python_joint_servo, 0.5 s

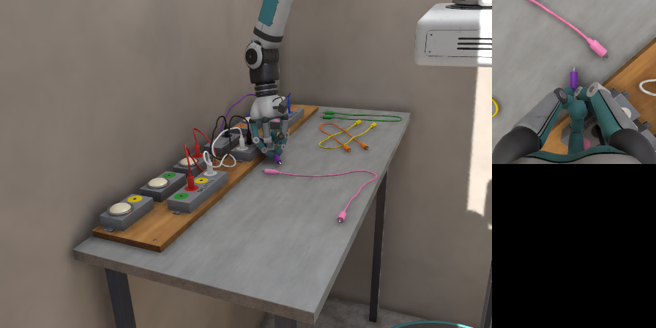R joints 4 59 100 18 33 -11, 516 12 28, -18 18 -97, 97 -14 -21, 17, tips 0 20 116, -4 5 131, 6 5 144, 15 -16 88, -8 -4 144. Torso joints 884. Base. Camera 78 1074 473, 41 -83 -38, -91 -42 -5
arm.servo_j([0.071, 1.035, 1.752, 0.322, 0.573, -0.200])
arm.gripper.move(0.017)
arm.move_thumb(0.000, 0.020, 0.116)
arm.move_index(-0.004, 0.005, 0.131)
arm.move_middle(0.006, 0.005, 0.144)
arm.move_ring(0.015, -0.016, 0.088)
arm.move_little(-0.008, -0.004, 0.144)
torso.move(0.884)
base.move(0.000, 0.000, 0.000)

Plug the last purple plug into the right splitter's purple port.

arm.servo_j([0.086, 0.936, 1.838, 0.287, 0.522, -0.205])
arm.gripper.move(0.022)
arm.move_thumb(0.000, 0.026, 0.108)
arm.move_index(-0.014, 0.005, 0.120)
arm.move_middle(-0.008, -0.005, 0.133)
arm.move_ring(0.012, -0.017, 0.093)
arm.move_little(0.007, 0.003, 0.134)
